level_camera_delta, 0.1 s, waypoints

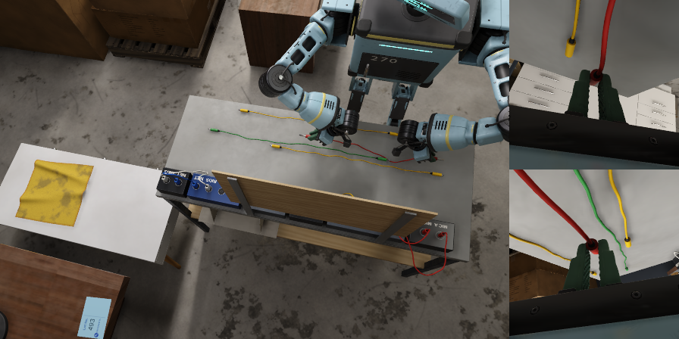R 77 1377 663, -60 79 15, -37 -10 -92, 12. L 525 1373 546, 59 79 -14, 11 9 99, 12. Base. Camera 1441, -11 93 35, 99 11 0

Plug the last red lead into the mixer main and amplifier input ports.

R510450460479515478488 L440460470491485529488 B500500500
